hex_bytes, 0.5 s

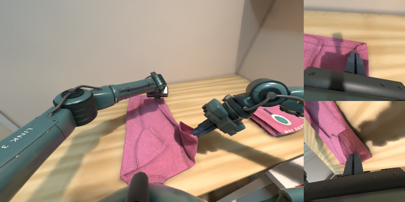R 158 322 228, -56 83 3, 80 55 -24, 3. L 31 401 540, 2 80 60, 100 -2 -1, 3. Base. Camera 1203, 0 63 78, 100 0 0

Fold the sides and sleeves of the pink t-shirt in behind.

7FB7E98007F28037FFF3C80581A7FB800800800F27800800800
